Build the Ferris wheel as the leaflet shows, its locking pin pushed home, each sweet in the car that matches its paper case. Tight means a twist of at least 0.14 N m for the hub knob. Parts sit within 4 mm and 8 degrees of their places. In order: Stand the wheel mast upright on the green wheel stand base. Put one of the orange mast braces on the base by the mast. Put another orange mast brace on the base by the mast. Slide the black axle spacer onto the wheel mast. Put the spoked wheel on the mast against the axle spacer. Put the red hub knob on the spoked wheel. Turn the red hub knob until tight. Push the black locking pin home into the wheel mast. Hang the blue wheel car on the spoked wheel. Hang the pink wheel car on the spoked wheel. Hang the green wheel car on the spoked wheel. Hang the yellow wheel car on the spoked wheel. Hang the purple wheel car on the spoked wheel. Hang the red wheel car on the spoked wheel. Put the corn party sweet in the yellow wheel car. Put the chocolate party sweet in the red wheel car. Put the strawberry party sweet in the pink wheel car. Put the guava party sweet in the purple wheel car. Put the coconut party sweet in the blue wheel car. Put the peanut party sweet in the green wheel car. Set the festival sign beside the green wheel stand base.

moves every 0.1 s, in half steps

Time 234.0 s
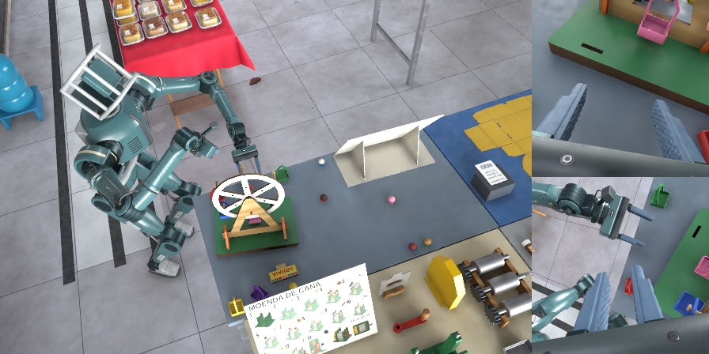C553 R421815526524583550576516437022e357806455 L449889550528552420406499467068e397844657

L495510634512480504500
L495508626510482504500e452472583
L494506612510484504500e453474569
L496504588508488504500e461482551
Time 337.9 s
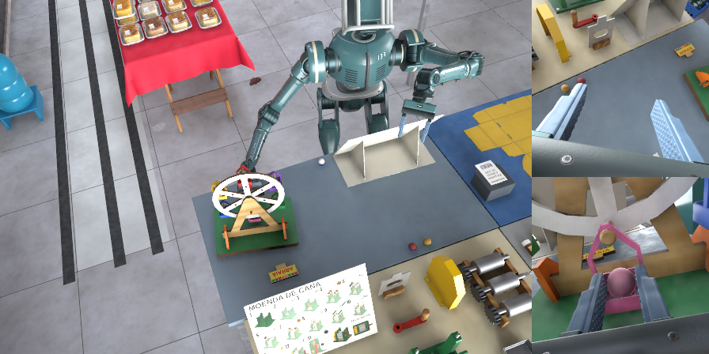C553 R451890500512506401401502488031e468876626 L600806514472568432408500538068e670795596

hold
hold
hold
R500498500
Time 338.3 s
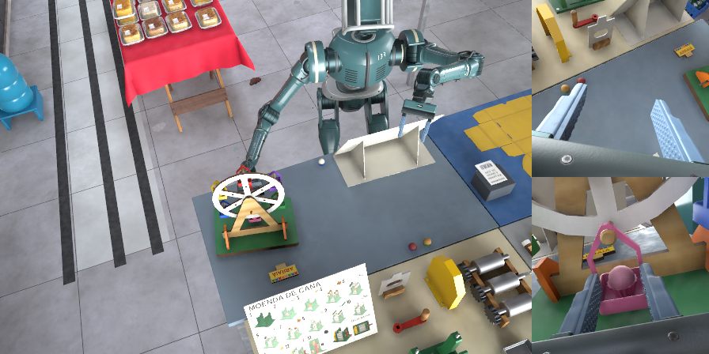C553 R451890500512506401401502488040e468876626 L600806514472568432408500538068e670795596

R500490502
R500478504500500500497
R500470506502502500500
R500468506506502502500
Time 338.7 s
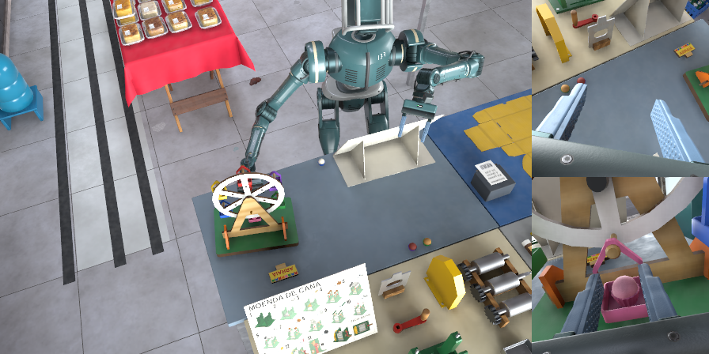C553 R451886501511507401401502489037e465874628 L600806514472568432408500538068e670795596

R500476502508500502497
R500484498508500500500
R500494494506500500497
R502496492
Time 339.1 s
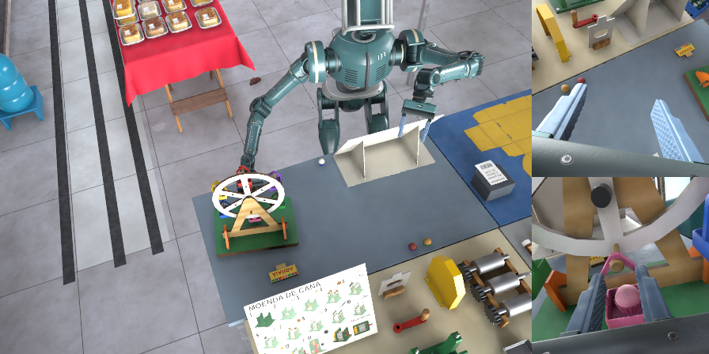C553 R451883500511512401401502489031e459867629 L600806514472568432408500538068e670795596

R502498490500500500497
R500500492
R500500494500500500497
hold
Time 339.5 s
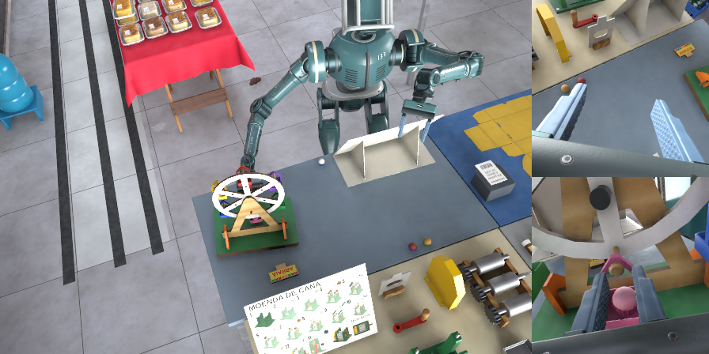C553 R451883499511512401401502489025e459867627 L600806514472568432408500538068e670795596

R500500500500500500497
hold
hold
hold
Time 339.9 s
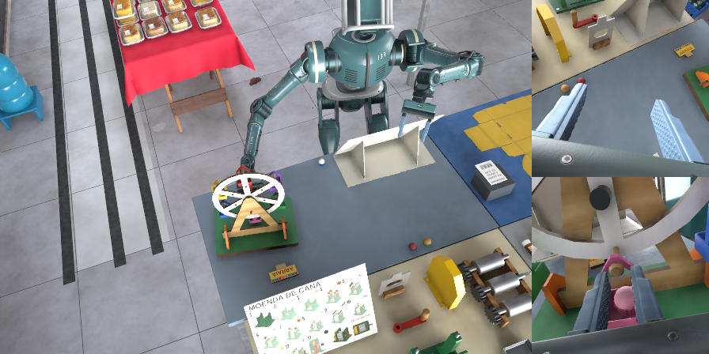C553 R451883499511512401401502489022e459867627 L600806514472568432408500538068e670795596

R500500512
R501502528502498500528
R503502544502496502500
R515504552506490502500
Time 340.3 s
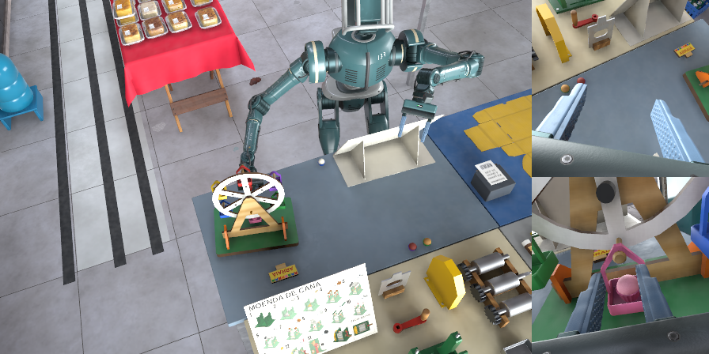C553 R452883506513513402401501487037e457866632 L600806514472568432408500538068e670795596

R549512545514476504500
R585518534522464504500
R611522530526456505500
R621518529528454507500
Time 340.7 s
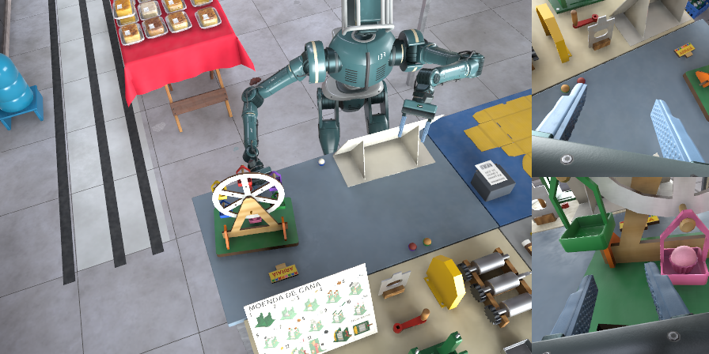C553 R470886513537528411407502462050e451857636 L600806514472568432408500538068e670795596

R625512523524458507500
R624508515520464506500
R624504501514470506500
R622498491510474506500
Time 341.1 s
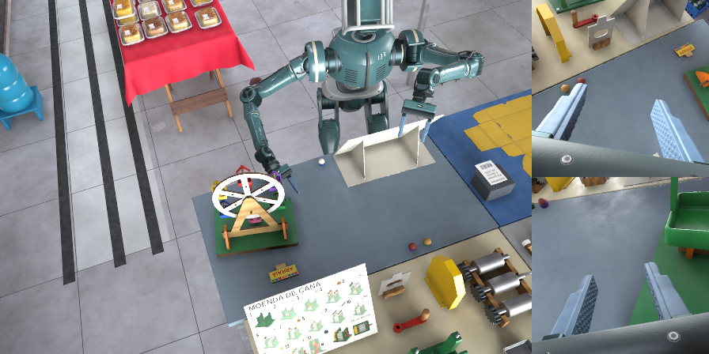C553 R496887515555541427420503441050e449850629 L600806514472568432408500538068e670795596

R620490483506478504500
R618484477504480504500
R613480474502484504500
R607478472500488504500
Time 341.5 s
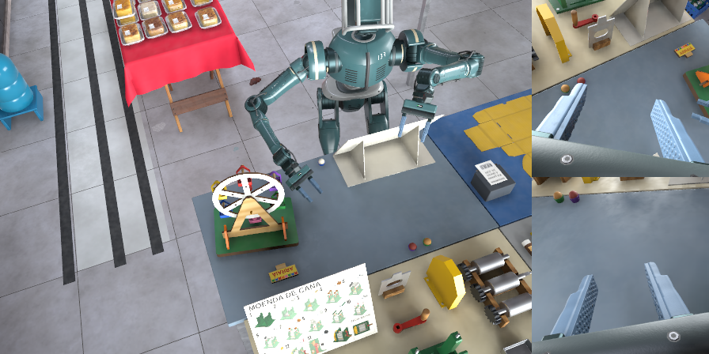C553 R520884510563545437428503431050e455852617 L600806514472568432408500538068e669795596

R594480476498490504500
R576484480498494502500
R554490487498496500500
R534494491
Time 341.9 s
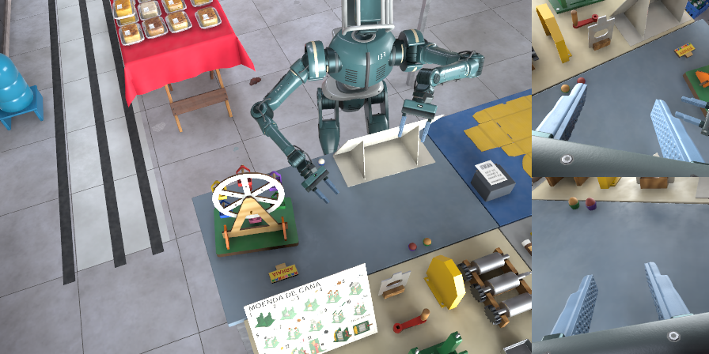C553 R534881507565545439431501428050e462854607 L600806514472568432408500538068e669795596

R516498496
hold
R500500500500500502500
hold
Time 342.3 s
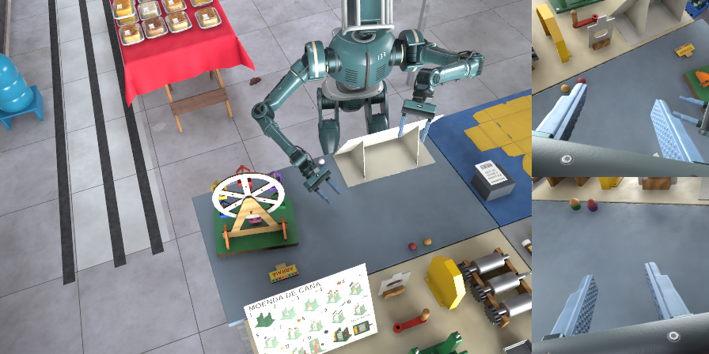C553 R536881506565546439431500427050e463854606 L600806514472568432408500538068e669795596

hold
hold
hold
R498500500
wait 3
B501499503
B502495513
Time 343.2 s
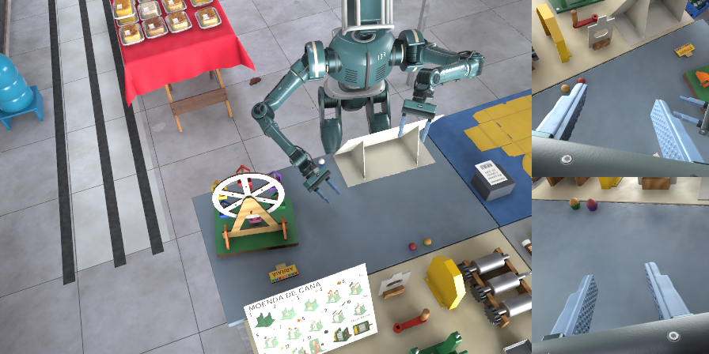C553 R536881506565546439431500427050e463854606 L600806514472568432408500538068e670795596

B504489527
B507483541
B509478554
B511475564
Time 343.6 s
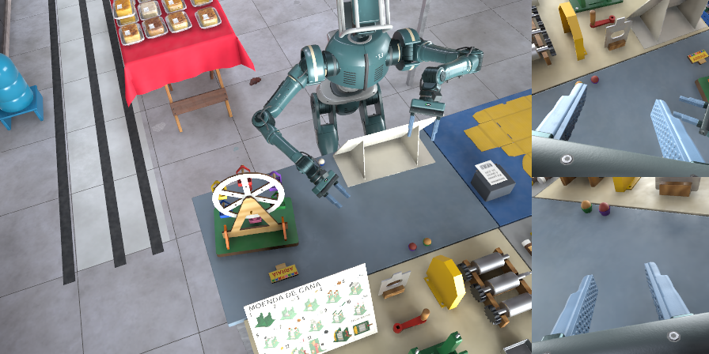C553 R546881501570546445438500422050e464854591 L609806515478568430405500530068e671795604

B512472571
B513471575
B514470577
B514471575
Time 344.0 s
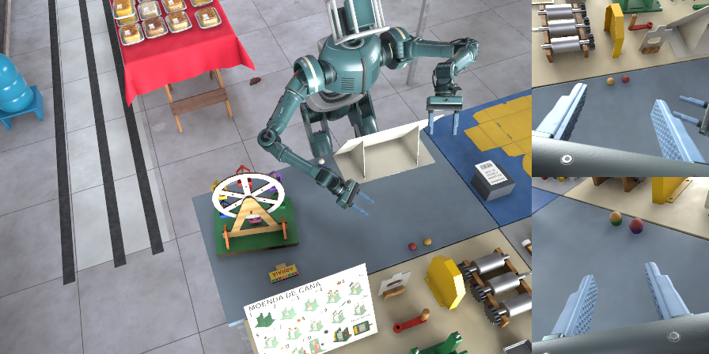C553 R573881491581546463458500409050e472854563 L631806519495568426400500507068e671795619

B513472571
B510476562
B508480552
B507484541
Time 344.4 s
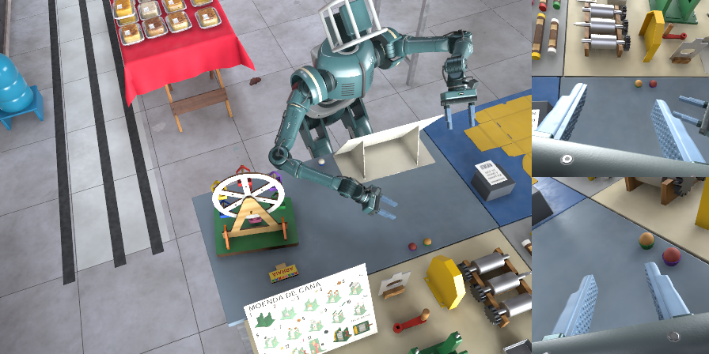C553 R596881488586546478476500403050e483854539 L648806526509568427401500488068e668795632

B505490526
B502496512
hold
hold
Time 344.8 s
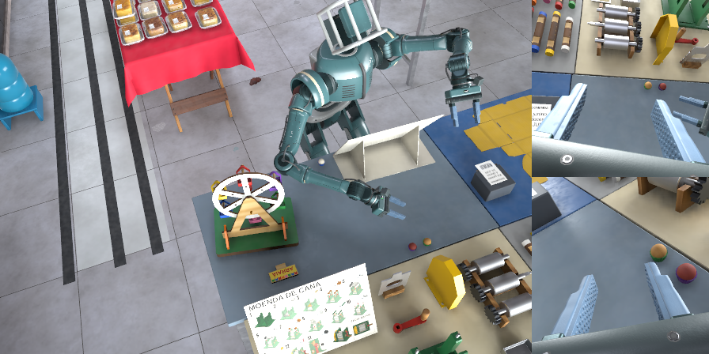C553 R602881488587546483481500402050e487854534 L652806529512568427401500483068e667795635

hold
hold
hold
R498504492
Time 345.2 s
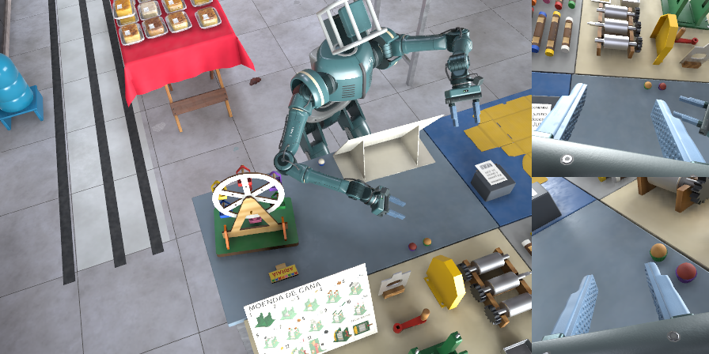C553 R602881488587546483480500402050e487854534 L652806529512568427401500483068e667795635

R494512480
R489520464
R487526450
R485534436
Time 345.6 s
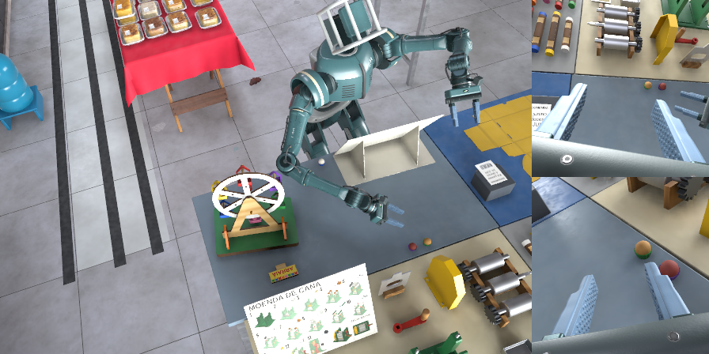C553 R600885480587546483481500402050e489856534 L652806529512568427401500483068e667795635

R480540428
R481536432
R485530444
R489520460
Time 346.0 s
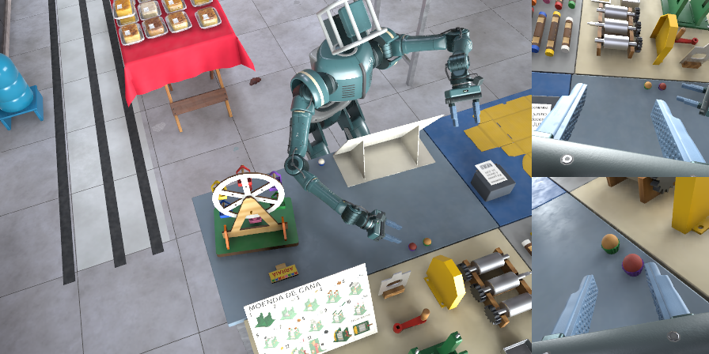C553 R596892467588545483481500402050e498860534 L652806529512568427401500483068e667795635

R493514474
R496506488
hold
R500500500
hold
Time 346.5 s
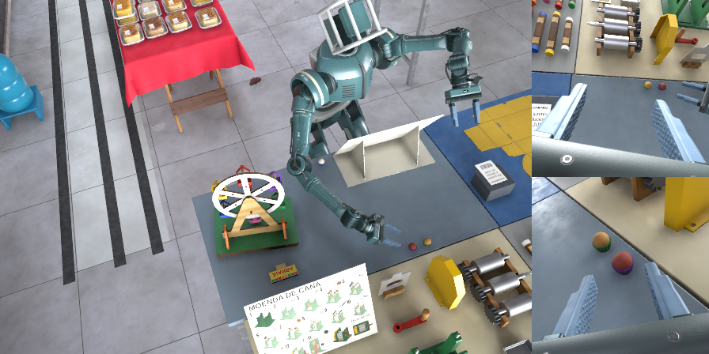C553 R596893465588545483481500402050e501860533 L652806529512568427401500483068e667795635

R502502498500500500497
R508506498500498500500
R518512496500496500497
R530524491500494500500
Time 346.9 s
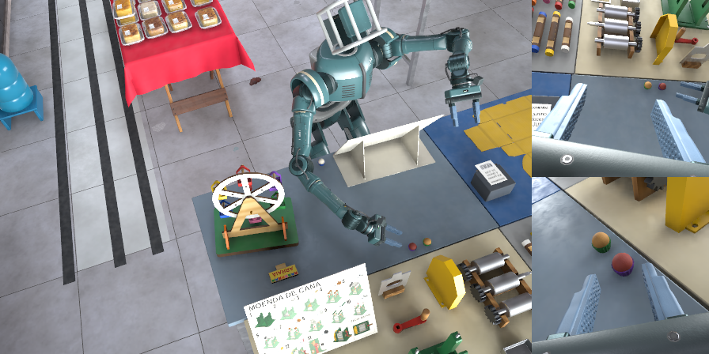C553 R597895464588545484482500402044e504860533 L652806529512568427401500483068e667795635

R538532489500492502497
R540530491500492502500
R536524493
R530520493500498500500
